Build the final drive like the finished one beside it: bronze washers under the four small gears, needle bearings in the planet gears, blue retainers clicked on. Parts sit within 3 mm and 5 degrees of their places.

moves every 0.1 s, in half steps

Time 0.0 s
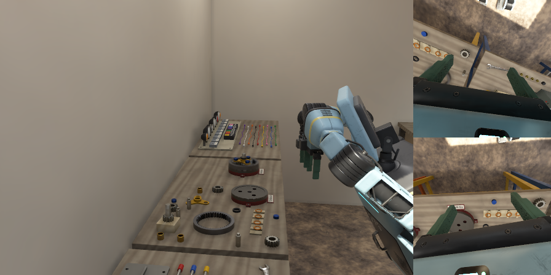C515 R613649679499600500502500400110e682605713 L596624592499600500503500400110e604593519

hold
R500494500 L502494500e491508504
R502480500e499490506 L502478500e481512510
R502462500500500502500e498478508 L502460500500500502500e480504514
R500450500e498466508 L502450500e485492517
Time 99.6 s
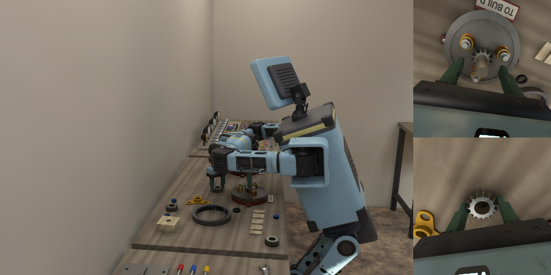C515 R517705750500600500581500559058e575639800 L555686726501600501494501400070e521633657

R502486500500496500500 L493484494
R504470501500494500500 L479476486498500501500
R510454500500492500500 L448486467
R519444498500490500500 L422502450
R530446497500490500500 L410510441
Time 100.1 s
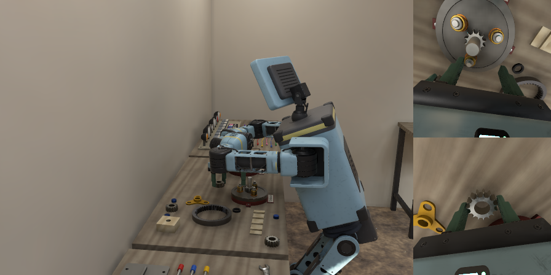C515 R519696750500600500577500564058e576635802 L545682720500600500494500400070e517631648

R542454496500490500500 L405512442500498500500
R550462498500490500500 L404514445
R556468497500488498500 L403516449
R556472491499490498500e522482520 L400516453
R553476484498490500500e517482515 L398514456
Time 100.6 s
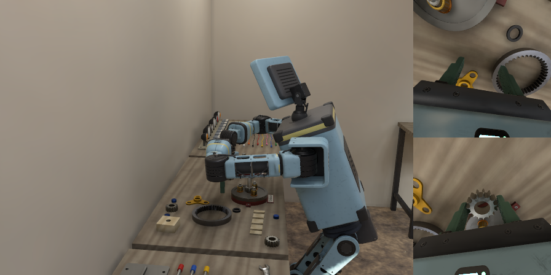C515 R532686748500600500571500571058e582630808 L519686705500600500495500400070e513632628

R546476470500490500500 L396514462
R535476457500490500500 L397514466
R526480447500490498500 L394514472
R521484441500490498500 L390514477
R518494443500490500500 L391514481500498502500
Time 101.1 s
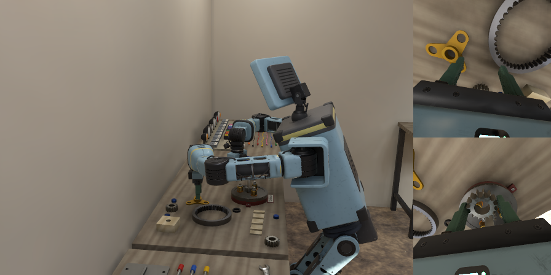C515 R542681736500600500564500577058e578627805 L490690696501600500495500400070e513633624

R517504449500490500500 L394514486
R511514466500490500500 L398518489
R504520483500492500500 L405520493
R503514495 L425524496
L449524498
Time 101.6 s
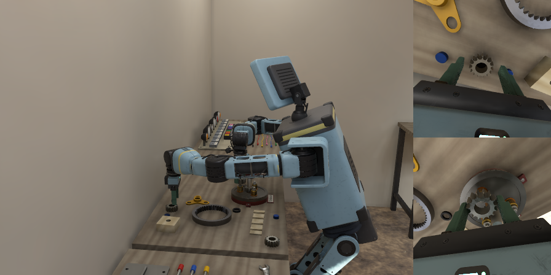C515 R544684728500600501558499582058e573630800 L465694693501600500496500400070e515635636

R500498500 L474516498
L492506500
hold
L500500502
hold
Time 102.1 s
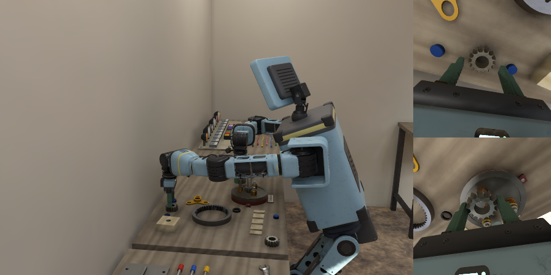C515 R544684728500600500558500582058e573630800 L460697693500600500495500400070e515636640

hold
hold
R500502500 L500500500500498500500
R500506500 L500502500
R500510500 L502504500500498500500
R500510500 L502504500
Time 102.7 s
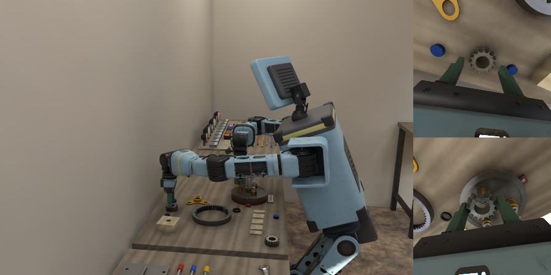C515 R544686728500600500558500582058e573630800 L460697693500600500497500400070e515636640

R502508500500498500500 L500504500500498500500
R502508500 L500504500
R500510500 L500506500
R500510500 L500506500
R500508500 L500508500
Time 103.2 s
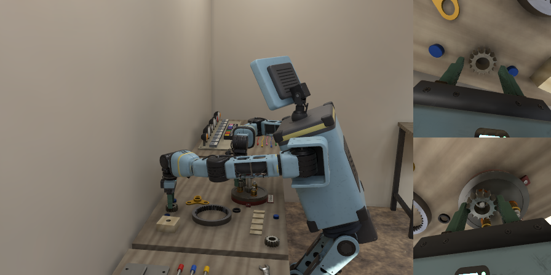C515 R544689728500600500557500582058e574632800 L460699693500600500498500400070e516637640

R500508500 L500508500
R500510502 L500508500
R500510500 L500506500
R500510500 L500506500
R500510500 L500506500
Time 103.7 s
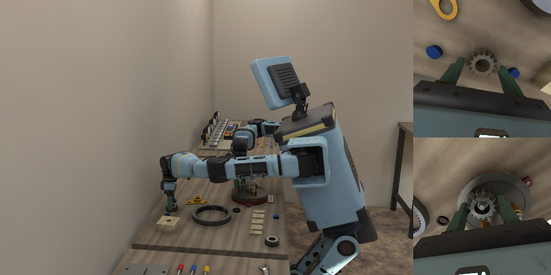C515 R544692729500600500557500582058e574634800 L460701693500600500498500400070e516638641

R500510500 L500508500
R500508500 L500508500
R500508500 L500508500
R500508500e500498500 L500508500
R500510500e500498500 L502508500
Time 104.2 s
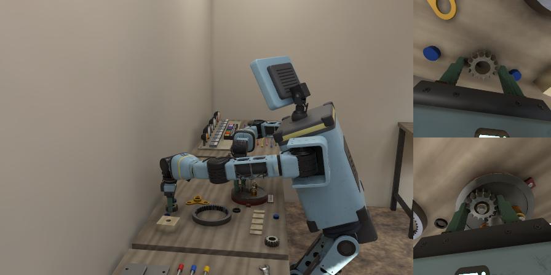C515 R544695729500600500557500582058e574635800 L460703693500600500498500400070e516639641

R500508500 L502506500
R500506498
L500502500
R500500500
hold
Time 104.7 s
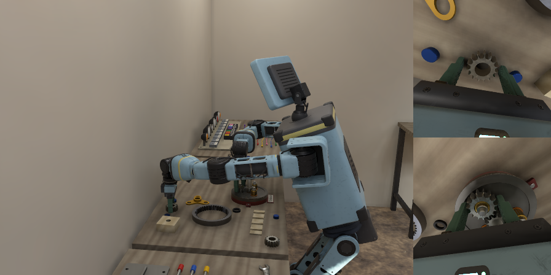C515 R544696728500600500557500582058e574635800 L460704693500600500498500400070e516639641

R502502500500500500510 L500500500500500500460
R502502500500500500508 L500500500500500500460
R500500500 L500500500500500500460
L500498500500500500490
L500498500500500500490
L500498500500500500490
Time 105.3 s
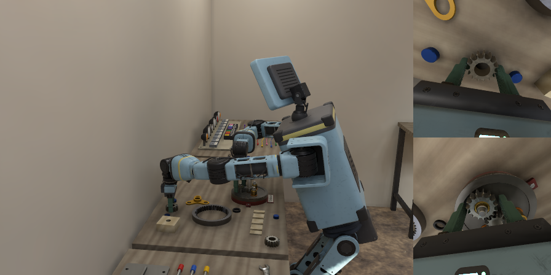C515 R544696728500600500557500582066e574635800 L460704693500600500498500400058e516639641

hold
R500496500
R500490500
R500482500
R500478500
R500476502500510500500
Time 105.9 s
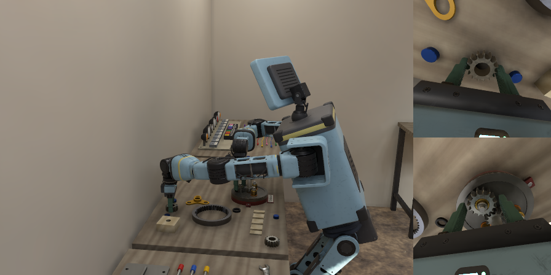C515 R544693728500600500557500582066e574634800 L460704693500600500498500400058e516639641

R499476504500522500500
R498478508500530500500
R498478510500534500500
R497480514500538500500
R496482516500538500500
